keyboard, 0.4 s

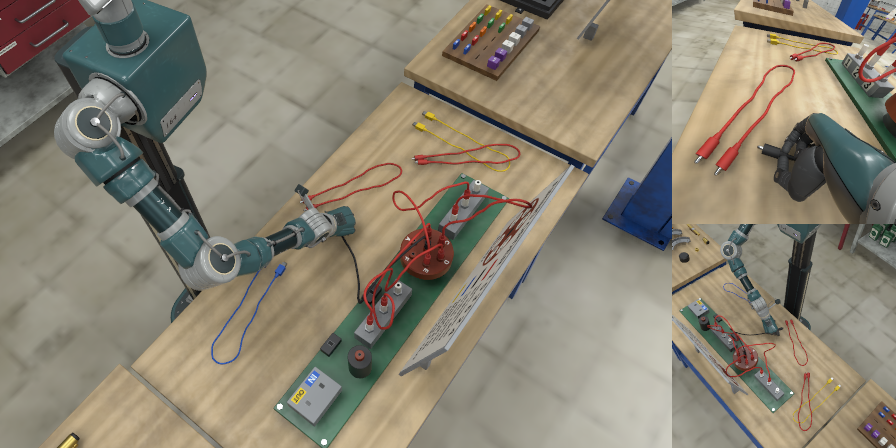R -75 1385 867, -24 92 32, 88 7 46, 0, tips 17 35 106, 19 54 108, 7 44 65, -9 41 57, -21 41 52. Base. Camera 2181, -4 85 53, 100 5 0

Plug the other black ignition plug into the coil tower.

> r24 w1 middle 0 1 -2 ring -1 2 -1 little -1 1 -2
